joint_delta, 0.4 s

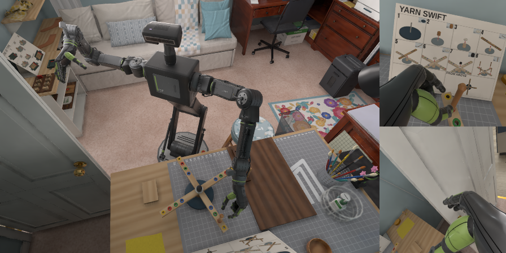R joints 82 86 -20 112 -77 85 -89, 371 -335 1387, 40 77 -49, 84 -52 -13, 96, tips 15 -12 123, 21 106 124, 4 106 125, -13 107 122, -28 104 102. L joints -46 128 -5 85 148 15 48, 586 531 1019, 62 -38 -69, -54 -84 -3, 16, tips 15 -25 124, 15 -69 126, 7 -43 71, -10 -41 65, -22 -39 59. Torso joints 464. Base. Camera 854 493 1970, -54 -26 -80, -39 92 -3

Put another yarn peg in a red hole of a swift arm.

R499500499500499499500500 L739498270677455533490501t500500500i500500500m500500502r500501501l500500500 B500500500
